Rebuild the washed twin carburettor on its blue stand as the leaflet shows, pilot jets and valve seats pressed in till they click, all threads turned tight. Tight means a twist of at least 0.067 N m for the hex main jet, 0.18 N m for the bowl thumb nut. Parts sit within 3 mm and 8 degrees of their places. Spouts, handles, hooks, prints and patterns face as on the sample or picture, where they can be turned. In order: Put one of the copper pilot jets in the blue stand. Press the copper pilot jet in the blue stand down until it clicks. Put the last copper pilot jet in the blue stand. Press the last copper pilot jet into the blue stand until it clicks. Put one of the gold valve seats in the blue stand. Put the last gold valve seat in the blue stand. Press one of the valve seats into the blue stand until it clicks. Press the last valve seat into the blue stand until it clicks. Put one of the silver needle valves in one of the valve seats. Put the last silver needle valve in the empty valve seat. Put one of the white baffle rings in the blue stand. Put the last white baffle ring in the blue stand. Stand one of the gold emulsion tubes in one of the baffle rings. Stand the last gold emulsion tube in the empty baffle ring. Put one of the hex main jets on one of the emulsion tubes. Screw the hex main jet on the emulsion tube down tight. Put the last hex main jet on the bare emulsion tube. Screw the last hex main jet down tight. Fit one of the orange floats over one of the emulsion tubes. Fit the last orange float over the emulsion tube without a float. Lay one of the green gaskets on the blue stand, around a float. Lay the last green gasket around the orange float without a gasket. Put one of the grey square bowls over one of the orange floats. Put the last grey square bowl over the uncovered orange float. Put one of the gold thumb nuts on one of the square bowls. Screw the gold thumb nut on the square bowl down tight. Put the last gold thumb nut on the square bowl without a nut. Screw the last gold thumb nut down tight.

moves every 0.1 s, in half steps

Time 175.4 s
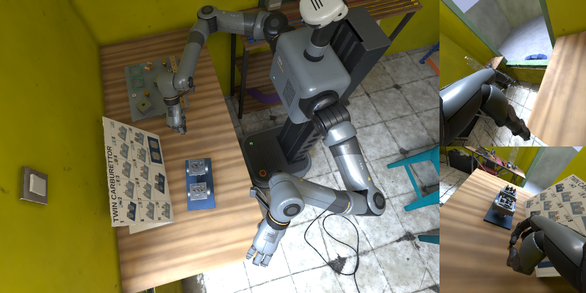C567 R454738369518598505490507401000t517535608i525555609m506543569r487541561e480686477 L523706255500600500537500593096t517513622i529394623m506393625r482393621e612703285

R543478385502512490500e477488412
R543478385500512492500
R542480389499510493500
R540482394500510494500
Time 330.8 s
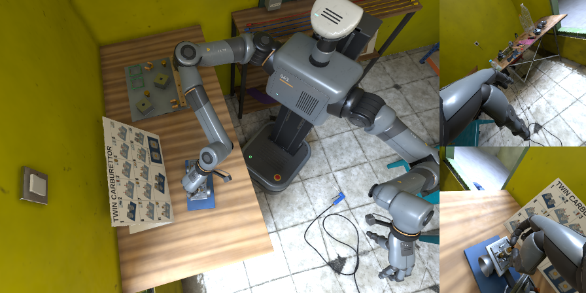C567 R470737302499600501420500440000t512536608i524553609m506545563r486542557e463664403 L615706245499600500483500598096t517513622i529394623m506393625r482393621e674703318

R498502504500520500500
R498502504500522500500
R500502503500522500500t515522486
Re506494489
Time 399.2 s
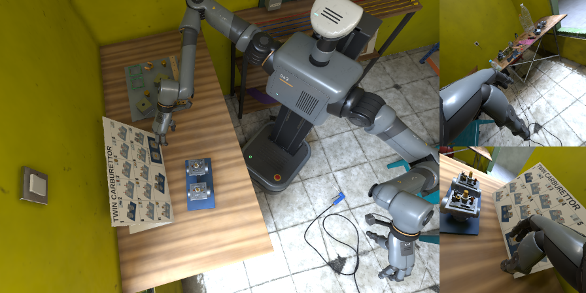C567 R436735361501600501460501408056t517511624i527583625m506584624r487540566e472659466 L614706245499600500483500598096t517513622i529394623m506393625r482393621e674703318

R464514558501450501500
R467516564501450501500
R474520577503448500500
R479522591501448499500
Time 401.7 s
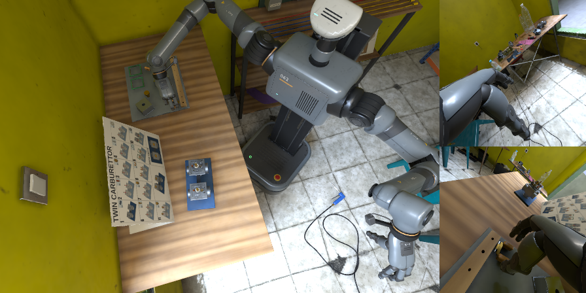C567 R432753417500600501535500406057t517510624i527583625m506584624r487540567e486666483 L614706245500600500483500598096t517513622i529394623m506393625r482393621e673703318

R501502499e510536513
R501502499e514540515
R501502499499500499500e512542513
R501502499e513542507
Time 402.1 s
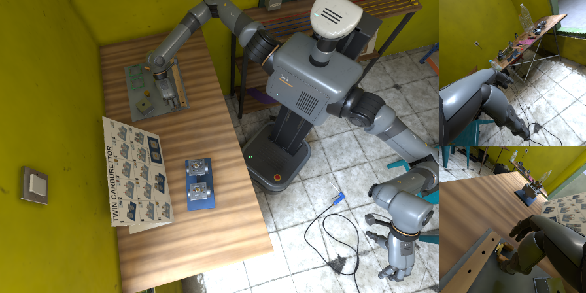C567 R432754417500600501535500406057t517510624i527583625m506584624r487540567e488674485 L614706245500600500483500598096t517513622i529394623m506393625r482393621e673704318

R501500499e510532505
hold
hold
hold
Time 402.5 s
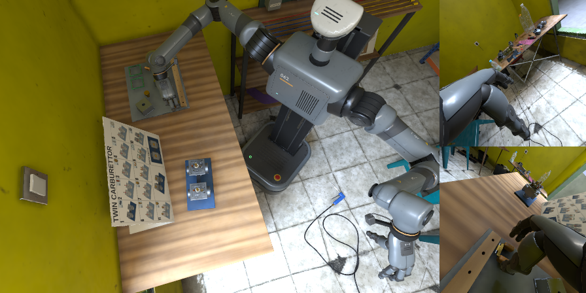C567 R432754417500600501535500406057t517510624i527583625m506584624r487540567e490678486 L614706245500600500483500598096t517513622i529394623m506393625r482393621e674703318

hold
R497508503501496501500
R496520504501494501500
R497524500
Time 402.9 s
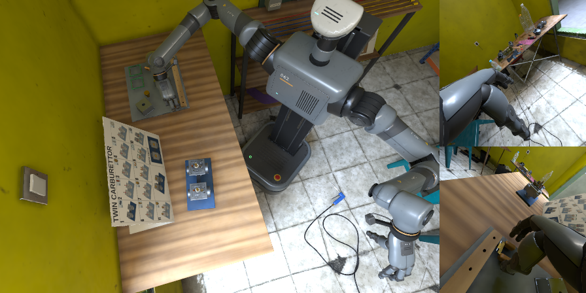C567 R432755418500600501536501407057t517510624i527583625m506584624r487540567e487673484 L614706246500600500483500598096t517513622i529394623m506393625r482393621e674703318

R499520499
R500510500
hold
hold
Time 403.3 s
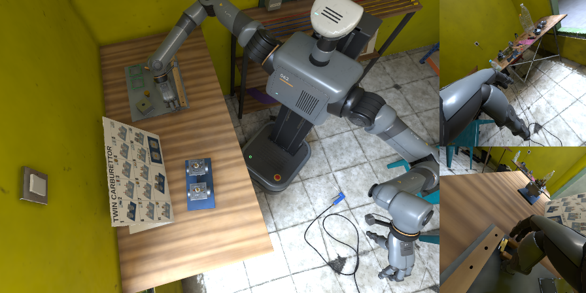C567 R432759417500600501537501407057t517510624i527583625m506584624r487540567e484668481 L614706245500600500483500598096t517513622i529394623m506393625r482393621e674703318

hold
hold
R500502503t500505500i500495500m500495500
hold
Rt500505500i500495500m500495500
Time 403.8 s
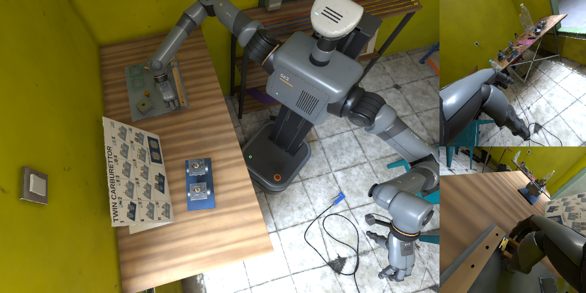C567 R432759418500600501537501407049t517514624i526579625m506580624r487540567e484668481 L614706245500600500483500598096t517513622i529394623m506393625r482393621e674703318

Rt500504500i500495500m500495500
Rt500504500i500495500m500495500
Rt500499500i500495500m500495500
Rt500502500i500499500m500499500
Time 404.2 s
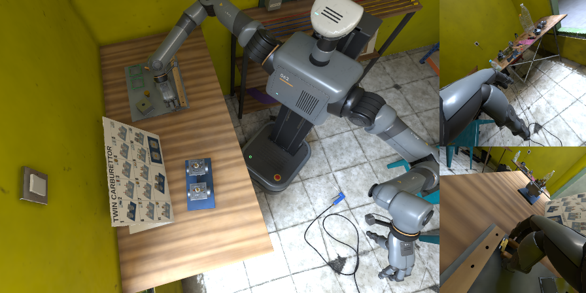C567 R432759418500600501537501407045t517514624i526575625m506575625r487540567e484668481 L614706245500600500483500598096t517513622i529394623m506393625r482393621e674703318

Rt500507499i500499499m500499499r500500498
Rt500510499i500499499m500499499r500500497
Ri500497500m500498499
Rt501508499i500495500m500496499r500500497
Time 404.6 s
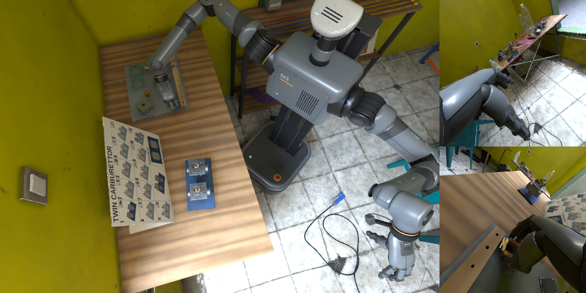C567 R432759418500600501537501407043t517517623i526576625m506577624r487540564e484668481 L614706245500600500483500598096t517513622i529394623m506393625r482393621e674703318

Rm500495499r500500497
Rr500500497
R500496500
R500484500r500500497
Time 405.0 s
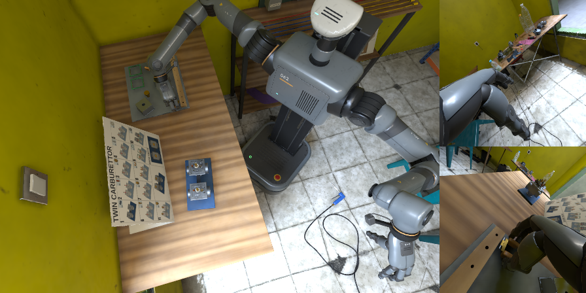C567 R432758418500600501537501407043t517516623i526575625m506576624r487540561e484668481 L614706245500600500483500598096t517513622i529394623m506393625r482393621e674703318

R500468500501502501500e517496512
R500450494e515488510
R503442483r500501498e511484506
R506444456500502500500e500482497
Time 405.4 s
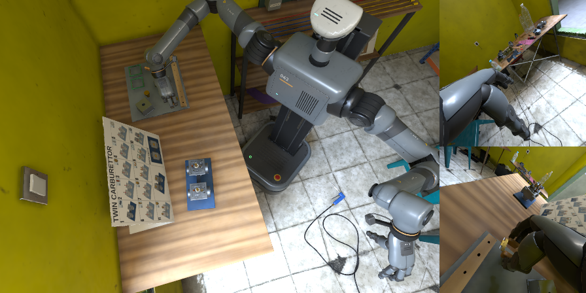C567 R432748415500600502536502407043t517516623i526575625m506576624r487541558e487666484 L614706245499600500483500598096t517513622i529394623m506393625r482393621e673703318

R509452431
R513462411499504499500r500501499
R514470399499506499500
R515478390500506500500
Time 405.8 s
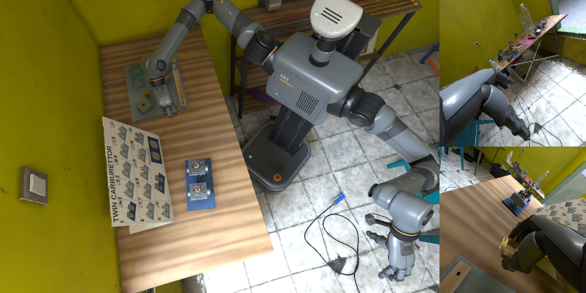C567 R435740395500600502533501406043t517516623i526575625m506576624r487542556e482663479 L614706245500600500483500598096t517513622i529394623m506393625r482393621e674703318

R516482383500506500500
R518484379499508501500
R518482379499508501500
R522484380497506500500
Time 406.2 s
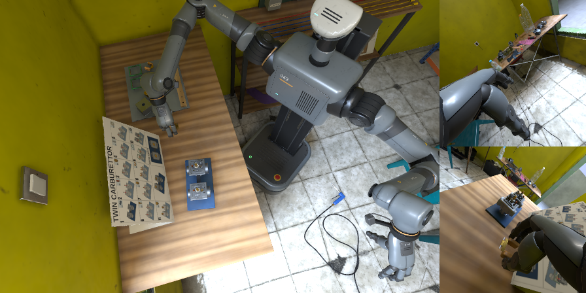C567 R440736369500600502528502404043t517516623i526575625m506576624r487542556e472657465 L614706245500600500483500598096t517513622i529394623m506393625r482393621e674703318

R525484380497506500500
R529484382499508501500e473470413
R535482382499508501500e480466409
R542482387499508501500e487470410
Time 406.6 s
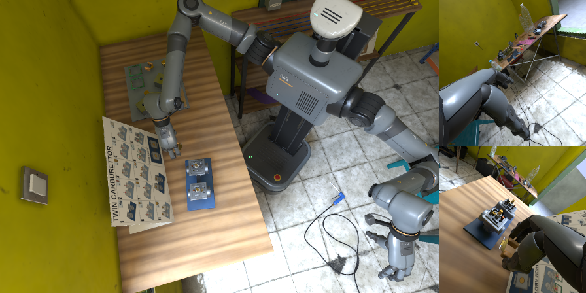C567 R447733343500600502523502403043t517516623i526575625m506576624r487542556e466650446 L614706245500600500483500598096t517513622i529394623m506393625r482393621e674703318

R549484388500506500500e494472409
R553482393499506501500e503470407
R560484394499508501500e511468407
R560486400499508501500e518470409
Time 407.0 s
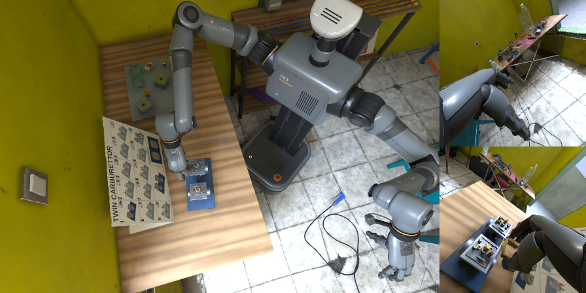C567 R460730320500600503517502402043t517516623i526575625m506576624r487542556e466644425 L614706245500600500483500598096t517513622i529394623m506393625r482393621e673703318

R557492408499506501500e524474412
R549500421499504501500e525482419
R539510436497504500500e525490430
R524520461e516498452
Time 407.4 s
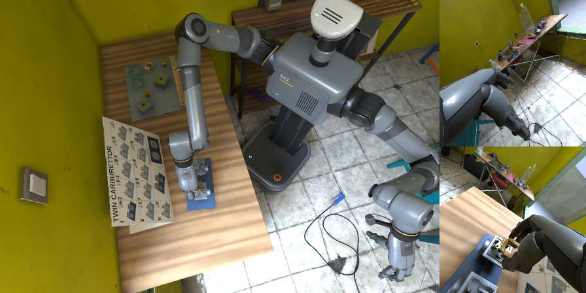C567 R470731304500600502514502401043t517516623i526575625m506576624r487542556e471640407 L614707245500600500483500598096t517513622i529394623m506393625r482393621e674703318

R509526486
R500520500500500500500
hold
hold
hold
